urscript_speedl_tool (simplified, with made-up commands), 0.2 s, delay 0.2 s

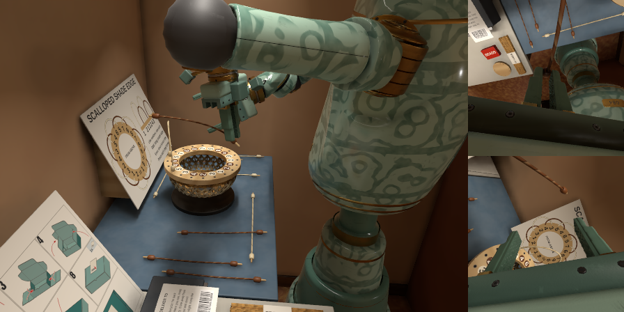R -64 324 866, -89 36 -27, -42 -88 21, 79. L 5 321 734, 17 98 -10, 54 -1 84, 12. Base. Camera 651, 1 46 89, 100 -3 0

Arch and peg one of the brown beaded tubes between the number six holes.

right: speedl(in_tool([-0.001, -0.001, 0.001, -0.01, 0.00, -0.01]), a=5)
right: rq_move(57)
left: speedl(in_tool([0.000, 0.000, 0.000, 0.00, 0.00, 0.00]), a=5)
left: rq_move(255)
set_base([0.000, 0.000, 0.00])
